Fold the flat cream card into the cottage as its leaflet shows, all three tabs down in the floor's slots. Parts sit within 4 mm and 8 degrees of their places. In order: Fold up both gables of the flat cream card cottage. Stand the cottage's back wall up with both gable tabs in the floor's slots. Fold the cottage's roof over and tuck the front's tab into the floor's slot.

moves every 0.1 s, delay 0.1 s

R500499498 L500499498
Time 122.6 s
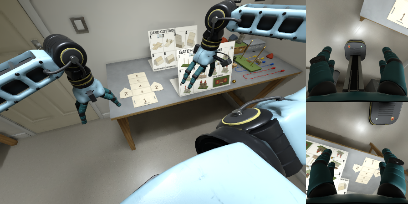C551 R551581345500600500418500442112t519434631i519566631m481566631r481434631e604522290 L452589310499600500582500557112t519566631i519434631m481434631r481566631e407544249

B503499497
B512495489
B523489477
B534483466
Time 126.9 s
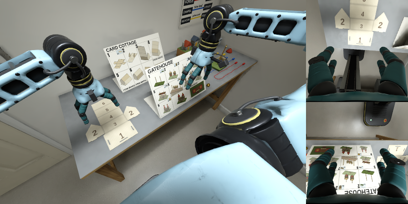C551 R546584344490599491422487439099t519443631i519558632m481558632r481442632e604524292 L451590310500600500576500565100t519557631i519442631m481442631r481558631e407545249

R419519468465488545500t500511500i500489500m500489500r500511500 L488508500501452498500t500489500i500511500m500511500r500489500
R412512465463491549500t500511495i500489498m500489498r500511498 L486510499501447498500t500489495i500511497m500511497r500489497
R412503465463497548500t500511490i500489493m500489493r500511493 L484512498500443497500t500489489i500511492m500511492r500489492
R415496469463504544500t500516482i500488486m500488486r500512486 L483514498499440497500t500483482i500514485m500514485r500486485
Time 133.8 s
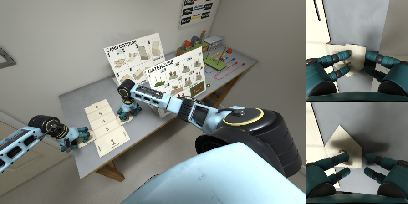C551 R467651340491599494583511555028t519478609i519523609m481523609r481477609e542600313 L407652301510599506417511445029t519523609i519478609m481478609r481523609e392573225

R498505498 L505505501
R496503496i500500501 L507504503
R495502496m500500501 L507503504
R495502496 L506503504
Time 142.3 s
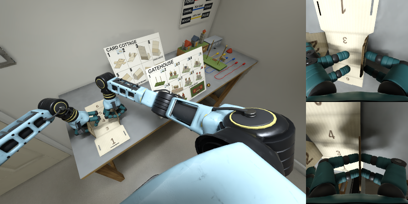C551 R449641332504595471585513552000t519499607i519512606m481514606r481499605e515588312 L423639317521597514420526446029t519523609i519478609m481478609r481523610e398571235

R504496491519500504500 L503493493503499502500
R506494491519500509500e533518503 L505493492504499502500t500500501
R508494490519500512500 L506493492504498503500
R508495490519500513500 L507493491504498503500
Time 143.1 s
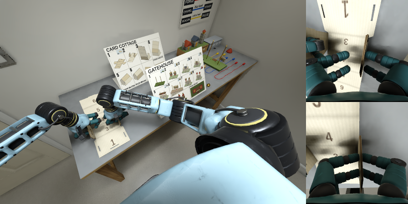C551 R452639328488598515585503553000t519499607i519513607m481513605r481500604e534599312 L426635313516596524420526446029t519523610i519478609m481478609r481523610e393569228

R508499488520500514500 L508497488503498502500
R508501488520500514500 L508498488504499502500
R508502488520499514500 L508499487504499503500
R508502488520499513500e527514483 L509502487504500503500
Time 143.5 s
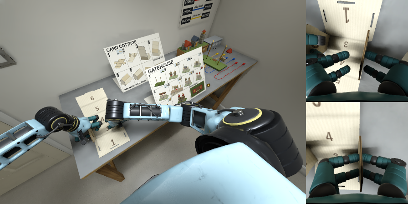C551 R454638324473589536584504554000t519499607i519513607m481513605r481499605e544603310 L428634309512595528421526445028t519522609i519478609m481478609r481523610e391567225

R508503489521500513500e526517477 L509504486504500503500
R508505489521500513500e525519472 L509505487504500503500
R508506489521500513500e525517471 L509506487504500502500
R508506490520500513500e524515470 L509506488504500502500
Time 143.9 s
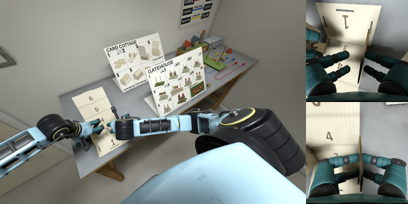C551 R456638321460573555583504555000t519499607i519513607m481513605r481499605e552608304 L431635305509594533420526447028t519522609i519478609m481478609r481523610e389568222

R507507491519500513500e522513470 L508507489504500502500
R506507492517500511500i500491493m500495498e519512470 L507507491503500502500
R505507493515500510500e516510471 L506506492503500502500e500509494
R504507495512500508500e512508475 L504505494502500502500e501511494
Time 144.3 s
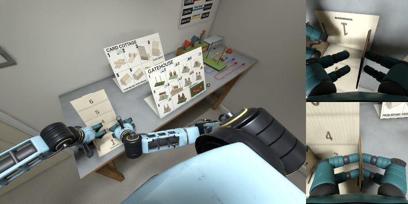C551 R458639318451554569583504556000t519499607i519513607m481514606r481500605e560612294 L433638302507593537419527448028t519522609i519478609m481478609r481523610e388569219

R503506496510500506500e509506481 L503504495502500502500e501511494
Re505503489 L502503497
hold
R501502500
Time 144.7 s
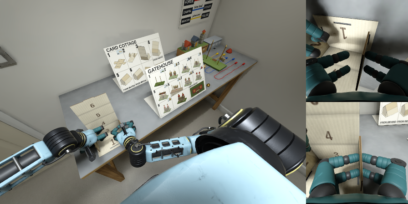C551 R458640317447542574582504556000t519499607i519512607m481514606r481499605e563614287 L434639300505592539418526448028t519522609i519478609m481478609r481523610e389573217

Lt499500500
hold
hold
R500502500502502501500 L500500499
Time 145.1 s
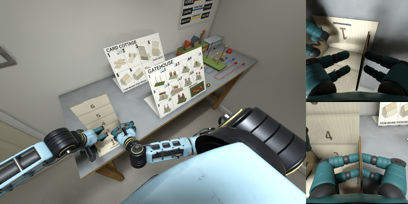C551 R459640317447541575583504556000t519499607i519512607m481514606r481500605e563615287 L434640300505592540419526448028t518522609i519478609m481478609r481523610e389573217

R499502500503504501500e494506487 Le501506496
R499503499503506501500 L500501498t500501500
R499503499503506500500e491508480 L500501498e502510495
R500502499502505500500 L500501498t501500500
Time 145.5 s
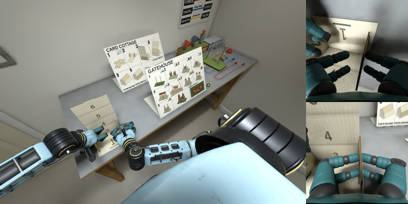C551 R458640316450538578585503553000t519499607i519512607m481514606r481500605e562616284 L434640300505592540419526448029t518523609i519478609m481478609r481523610e389574216

hold
R501502500
Rm500494496
hold
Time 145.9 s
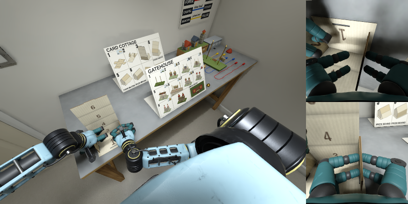C551 R458640316453537580587503550000t519499607i519512607m481514607r481500606e561617280 L434640300505592540419526448029t519523609i519478609m481478609r481523610e389576215

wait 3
L501500500
Lt500499500
hold
hold
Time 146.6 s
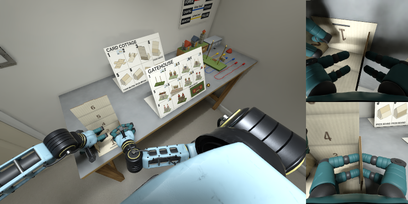C551 R458640316453537580587503550000t519499607i519512607m481514607r481500606e561617280 L434640300505592540419526448028t519523609i519478609m481478609r481523610e389576216

hold
R500501500501501500500
Re499502492
R501502500502501501500 L502500499
Re501502487 L502501499
